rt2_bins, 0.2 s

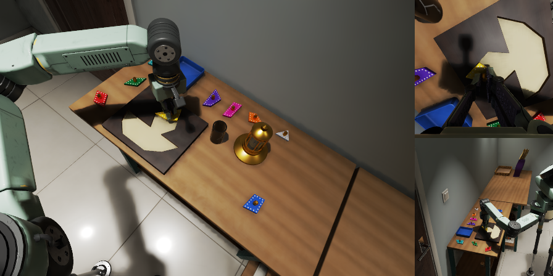R 665 -89 51, 0 0 -100, -67 75 0, 10. Base. Camera 304 -237 603, 48 2 -88, 23 -97 10

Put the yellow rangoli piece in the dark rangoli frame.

0 128 128 125 128 128 128 242 128 128 128
